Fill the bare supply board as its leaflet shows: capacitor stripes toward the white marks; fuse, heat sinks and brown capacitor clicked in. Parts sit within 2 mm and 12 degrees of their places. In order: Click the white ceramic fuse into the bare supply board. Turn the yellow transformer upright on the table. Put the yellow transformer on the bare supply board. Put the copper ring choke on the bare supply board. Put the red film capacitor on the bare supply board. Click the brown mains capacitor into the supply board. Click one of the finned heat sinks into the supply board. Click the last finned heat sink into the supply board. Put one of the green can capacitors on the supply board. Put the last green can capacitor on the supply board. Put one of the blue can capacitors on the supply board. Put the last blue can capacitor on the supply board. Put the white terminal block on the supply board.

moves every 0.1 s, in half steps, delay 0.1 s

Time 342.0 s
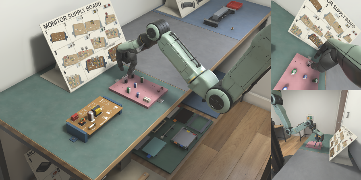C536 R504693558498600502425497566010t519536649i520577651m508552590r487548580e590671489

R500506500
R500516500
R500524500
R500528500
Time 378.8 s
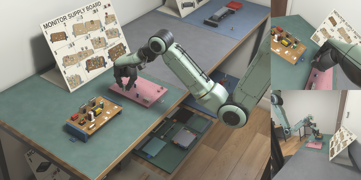C536 R501689520498600502421497561003t520541648i521571650m509554576r487551567e597675474

R473500448500536500500
R471498449500538500500
R471500449499538499500
R474500449499536499500
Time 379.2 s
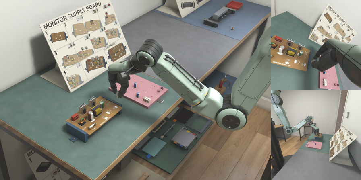C536 R496688510498600502439497579003t520541648i521571650m509554576r487551567e593675471

R474500452500534500500
R477502455500530500500
R481510465500524500500
R487518476500516500500
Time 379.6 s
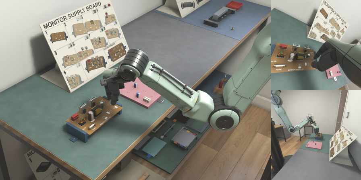C536 R491689499499600503462497592003t520541648i521571650m509554576r487551567e584672467

R494520489499508499500
R499516496
hold
R500502500
